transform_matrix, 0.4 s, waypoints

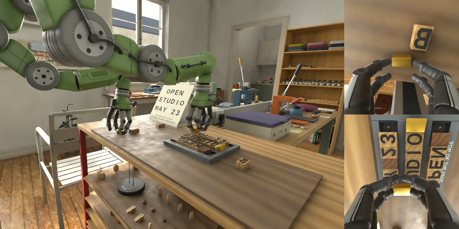R 597 -79 74, 0 1 -100, -99 -14 0, 2, tips 19 -12 143, 18 6 141, -18 26 146, -18 -25 146. L 356 196 35, -17 -4 -98, 25 -97 0, 46, tips 18 31 147, 18 -31 147, -18 -31 146, -18 31 146. Base. Camera 42 -614 285, 60 78 -20, 80 -60 3
right matrix: 0.138 -0.990 -0.002 0.597 -0.990 -0.138 0.009 -0.079 -0.009 0.001 -1.000 0.074; gripper: 0.002; thumb: 0.019 -0.012 0.143; index: 0.018 0.006 0.141; middle: -0.018 0.026 0.146; ring: -0.018 -0.025 0.146
left matrix: 0.954 0.246 -0.169 0.356 0.242 -0.969 -0.044 0.196 -0.175 0.001 -0.985 0.035; gripper: 0.046; thumb: 0.018 0.031 0.147; index: 0.018 -0.031 0.147; middle: -0.018 -0.031 0.146; ring: -0.018 0.031 0.146
base: 0.000 0.000 0.000

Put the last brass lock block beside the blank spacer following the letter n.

right matrix: 0.183 -0.983 -0.002 0.633 -0.983 -0.183 0.006 -0.181 -0.007 0.001 -1.000 0.074; gripper: 0.001; thumb: 0.019 -0.011 0.142; middle: -0.018 0.007 0.140; ring: -0.018 -0.006 0.140
left matrix: 0.954 0.246 -0.170 0.356 0.242 -0.969 -0.043 0.196 -0.175 0.000 -0.985 0.034; thumb: 0.018 0.030 0.147; middle: -0.018 -0.030 0.146
